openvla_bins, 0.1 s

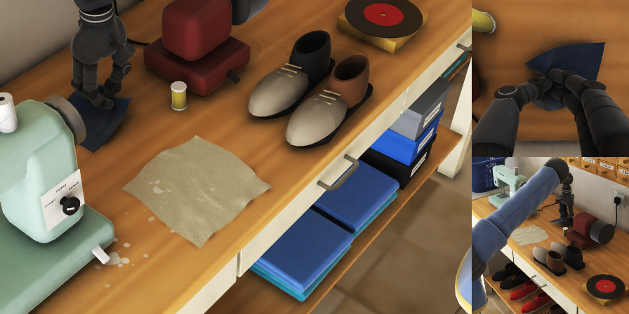R -252 -120 1519, -4 71 70, -68 50 -54, 0, tips 0 -8 177, 15 7 178, -15 7 178. Camera 1028, 3 -72 -70

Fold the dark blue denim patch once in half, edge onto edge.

136 121 120 128 121 122 0 128 128 128 128 128 128 128 128 128
